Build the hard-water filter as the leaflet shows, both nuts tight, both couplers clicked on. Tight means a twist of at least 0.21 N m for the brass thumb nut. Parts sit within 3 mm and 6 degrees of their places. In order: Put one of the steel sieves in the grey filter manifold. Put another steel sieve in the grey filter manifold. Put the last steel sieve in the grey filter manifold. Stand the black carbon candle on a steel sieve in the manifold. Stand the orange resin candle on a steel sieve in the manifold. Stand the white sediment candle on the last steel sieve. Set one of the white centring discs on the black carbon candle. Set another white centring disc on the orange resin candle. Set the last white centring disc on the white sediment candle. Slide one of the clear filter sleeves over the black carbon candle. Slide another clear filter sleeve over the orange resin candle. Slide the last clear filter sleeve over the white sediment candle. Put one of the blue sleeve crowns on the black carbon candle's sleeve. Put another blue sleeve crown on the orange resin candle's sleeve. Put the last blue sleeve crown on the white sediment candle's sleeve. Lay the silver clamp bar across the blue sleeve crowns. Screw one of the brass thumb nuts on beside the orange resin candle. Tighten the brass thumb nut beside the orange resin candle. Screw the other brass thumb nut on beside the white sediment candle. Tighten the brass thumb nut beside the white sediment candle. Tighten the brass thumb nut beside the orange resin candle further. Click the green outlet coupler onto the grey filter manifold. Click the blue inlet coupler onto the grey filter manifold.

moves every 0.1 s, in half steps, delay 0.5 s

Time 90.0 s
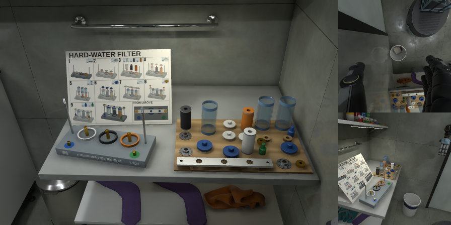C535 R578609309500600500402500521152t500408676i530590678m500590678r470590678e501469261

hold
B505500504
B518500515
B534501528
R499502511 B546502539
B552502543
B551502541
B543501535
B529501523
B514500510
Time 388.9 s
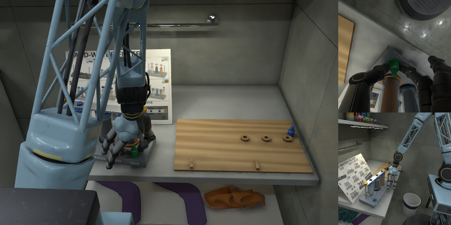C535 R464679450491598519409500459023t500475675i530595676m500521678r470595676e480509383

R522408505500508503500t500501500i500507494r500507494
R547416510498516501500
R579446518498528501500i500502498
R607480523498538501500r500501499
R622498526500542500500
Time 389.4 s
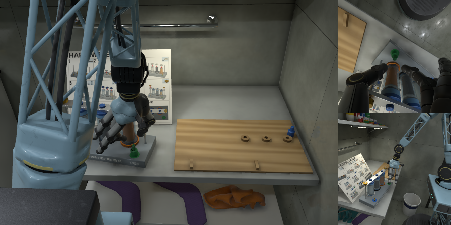C535 R464660450492598519409500459035t500470676i530617663m500528678r470617663e474501366

R625498527500544500500
R621500525502544499500i500501500
R622506526500544497500
R621518528500542497500
R620528526499542498500
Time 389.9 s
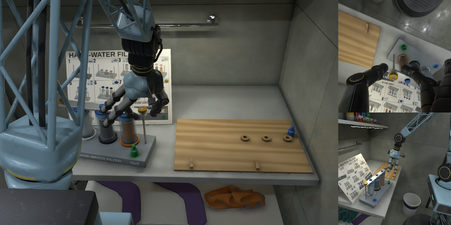C535 R479643453494598520403499477034t500471676i530624657m500528678r470624657e469497355

R618534525500542497500
R618534525500542497500
R617534526500542497500
R618534527500544497500
R620536526500544497500
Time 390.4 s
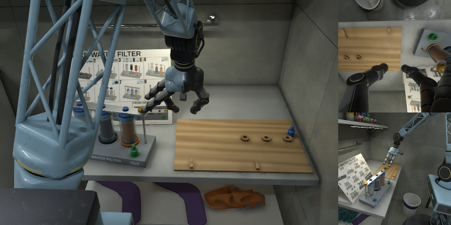C535 R510644460502598521401499516034t500471676i530625657m500528678r470625657e481501362

R617534526500542497500
R618534525500542497500
R617534526500542497500
R617534526500542497500
R618536527500542497500
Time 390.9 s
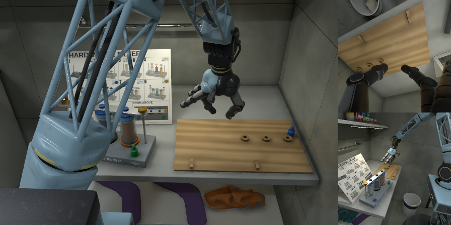C535 R541653467509598518414499551034t500471676i530625657m500528678r470625657e494511375

R618536527500542497500
R617536526500540497500
R611532525502538496500
R601530523502536496500
R576522518500528497500
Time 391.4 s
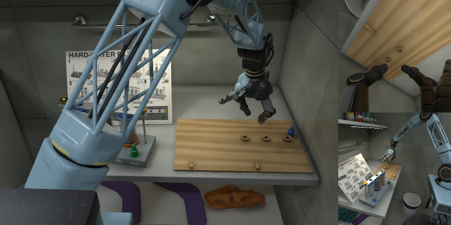C535 R572661473515598512439499580034t500471676i530625657m500528678r470625657e507525389

R550516514500518497500
R525506508
hold
R502500499502500499500
hold
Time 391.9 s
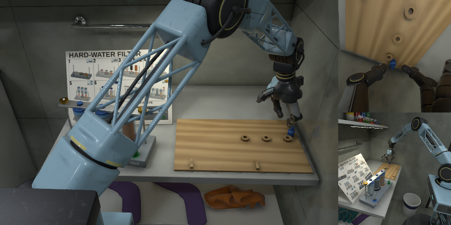C535 R601670479519598506471500596034t500471676i530625657m500528678r470625657e519545402

hold
hold
R500516500
R502536499
R502552499
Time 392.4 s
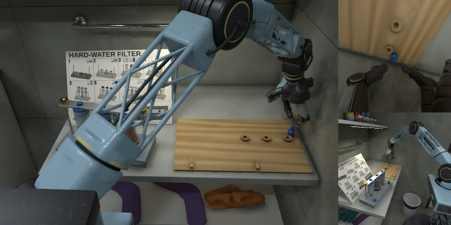C535 R608672481520598505479500598034t500471676i530625657m500528678r470625657e521551405

R502554499
R500542500
R499530498500502500500
R500514500
hold
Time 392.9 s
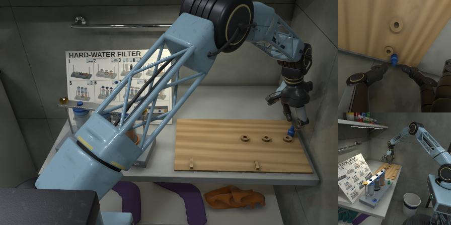C535 R608677481520598505479500598034t500471676i530625657m500528678r470625657e522552406

hold
hold
Rt500503500m500497500
Rt500504500m500495500
Rt500504500
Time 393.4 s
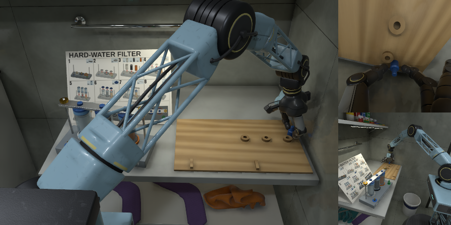C535 R608685481520598504480500598034t500471676i530625657m500528678r470625657e524557408

Rt500504500m500495500
Rt500504500m500495500
Rt500504500m500495500
Rt500499500m500499500
Rt500508497i500498502m500486494r500497503
Rt500517493i500494505m500473487r500493506
Rt500524490i500492507m500465482r500493506
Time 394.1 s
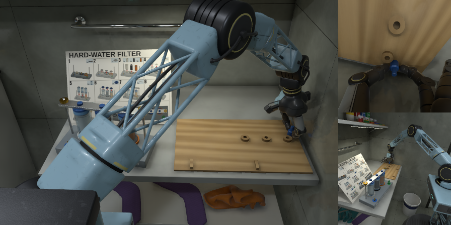C535 R608685481520598505480500598025t500475675i530625657m500523678r470625657e524557408

R500490500i500492506m500467484r500492506
R500472500i500492506m500467484r500492506
R489456499500498500500t500520492i500492506m500470486r500492506
R472448497500496500500t500515495i500492505m500477491r500492505
R444450494500494500500t500509497i500492505m500486495r500492505
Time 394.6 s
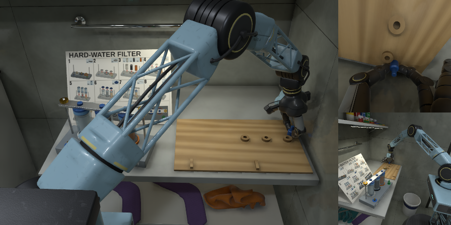C535 R608685481520598505480500598018t500477675i530621660m500519677r470620661e524557408

R411454493500490500500i500492505m500485495r500492505
R386458490500486500500i500492504r500492505
R376460490498486501500
R376460490498486501500t500512496i500496502m500481493r500497501
R376462490498486501500t500514494i500496502m500477490
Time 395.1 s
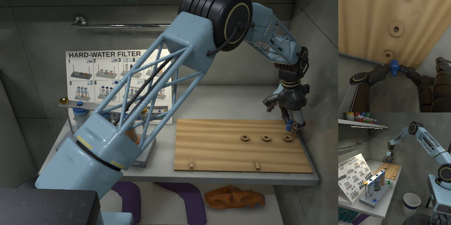C535 R605676481520598505478499598018t500478675i530608670m500519677r470608670e521552406

R376460490498486501500t500517493i500496502m500474488r500499500
R376460490498486501500t500519492m500471486r500497501
R377460492498486501500t500521491i500498501m500467484r500496502
R376460490498486501500t500522491m500466483
R376462490498486501500i500499500
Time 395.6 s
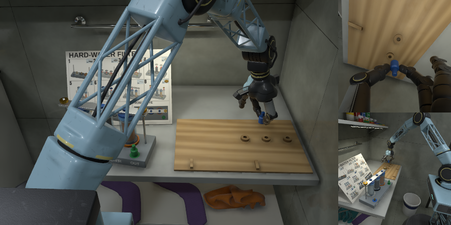C535 R575666478520598508466499594019t500477675i530599674m500520677r470599675e505531401

R377462489498486501500r500499500
R379460491498486501500
R376460490498486501500
R376460490498484501500
R377462492498486501500
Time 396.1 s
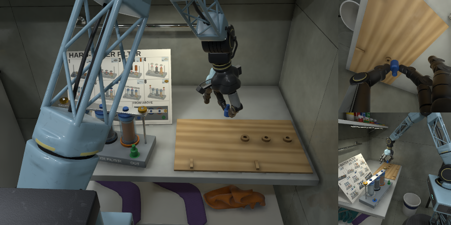C535 R543656475519598510455500589017t500478675i530595676m500519677r470596676e486516392

R377462492498486504500
R376462490498486504500
R377460489498486501500
R376462490500486500500
R374472492498486501500
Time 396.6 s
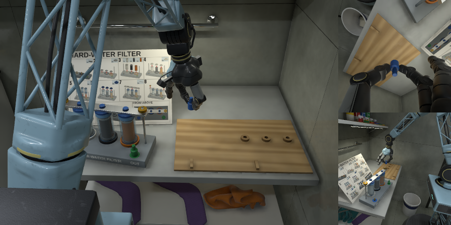C535 R511645473518598513443500582017t500478675i530595676m500519677r470595676e469505381

R374488492498484501500
R373498490498484501500
R370504490498484501500t500520492i500499500m500469486r500499500
R372504491500486503500t500516494m500474489r500498501
R370506490500486503500t500515494i500499501m500476490
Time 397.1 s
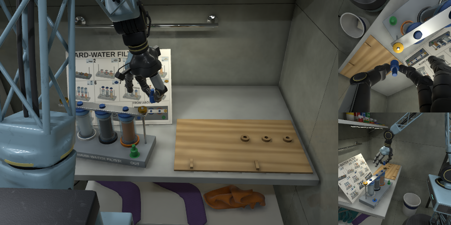C535 R478636470516598515433500574017t500478675i530595676m500519677r470595676e456498370

R372506489498484501500t500516494m500474489
R372506489500484500500t500515494m500475489
R374514492501486502500t500516494m500474489r500501500e484506521
R374524492500486503500t500511496i500498500m500481493r500499500
R393550492500486503500t500510497i500499500m500483494r500499500
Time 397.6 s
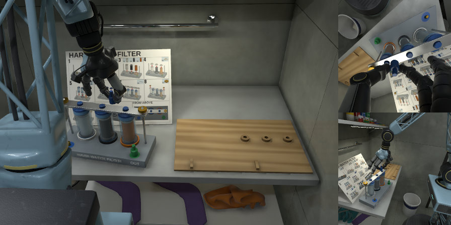C535 R445636467514598516424500565018t500478675i530594676m500519677r470594676e448497366

R420582493500490503500t500513495i500501499m500479491r500500499
R452604495500494500500t500510496i500501500m500482493r500501500
R477606498t500513495i500501499m500479491
R490594498501498502500t500515494i500501500m500475489r500501500
R499578498t500518493m500472487
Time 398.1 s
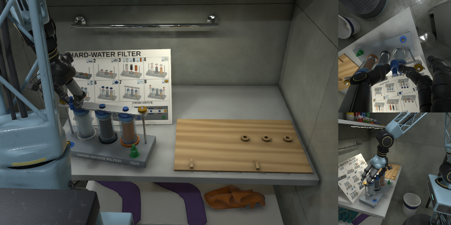C535 R412640465512598518416500554018t500478675i530592677m500520678r470593677e442498370

R504560499t500520491m500469485
R503540500t500522490m500466483
R502522499
Rt500519492m500469485
Rt500514495i500498501m500477490r500498501
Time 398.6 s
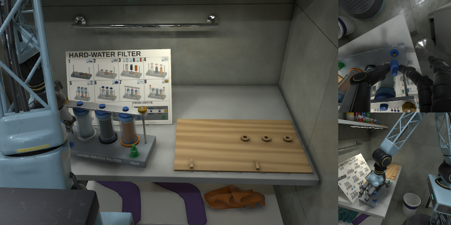C535 R403664464511598518414501550018t500478675i530594677m500519677r470594677e435506389

R500500500t500508497i500497501m500485494r500497501
Ri500498500r500499500
Rt500509497i500500499
Ri500502499r500502499
hold
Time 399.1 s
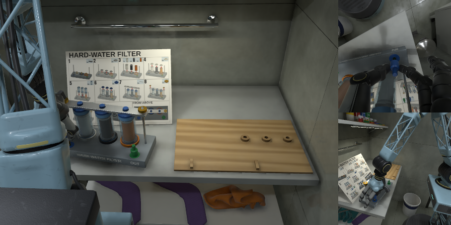C535 R403672464510598518414500550018t500478675i530594677m500519677r470594677e432510395

hold
R503506500498500501500
R506510501500500503500
R506514501
R503516500
R500520500
R500522500
R500520497t500511496i500501500m500483493r500501500
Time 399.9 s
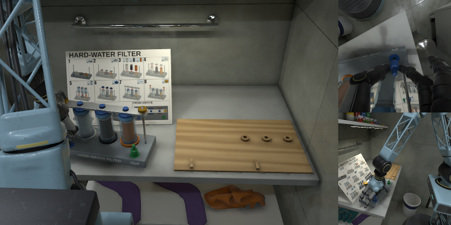C535 R403672464510598518414500550019t500477675i530594676m500519677r470593677e432510396

R502518499t500510497m500485495
R502516499t500512496m500481493
R502516499t500514495m500478491
Rt500517494m500474489
Rt500518493m500471487
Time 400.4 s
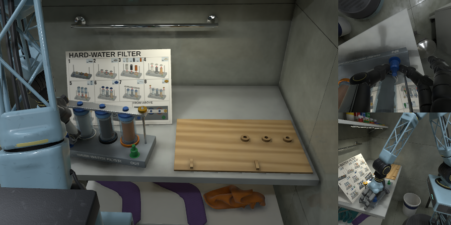C535 R403677464509598518414499550019t500477675i530594677m500520677r470593677e430512399

R500510497t500520492m500468484
Rt500521491m500466483
hold
R500512497
R500516497
